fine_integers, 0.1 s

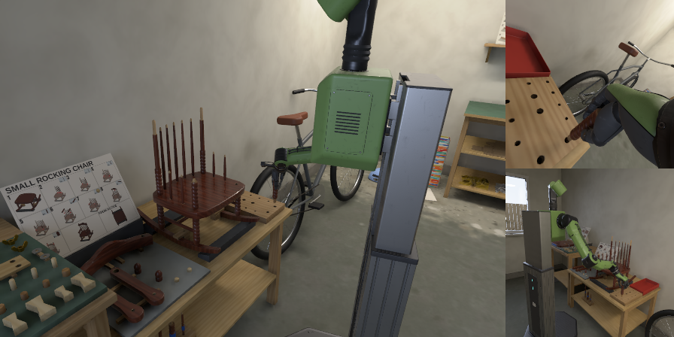R 356 -541 120, 2 -7 -100, 28 -96 7, 18, tips 14 27 124, 24 60 126, 6 61 125, -10 40 60. Base. Camera 17 917 838, 27 -88 -39, -95 -31 3
35643,-54082,11979,30391,4360,130,1824,1413,2743,12417,2405,6030,12580,583,6103,12490,-965,4001,6003,0,0,0

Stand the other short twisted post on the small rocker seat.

37306,-52266,15460,30467,3159,12,361,1493,3510,12232,2304,5574,12474,582,5883,12472,-967,4000,5859,-1,-4,0
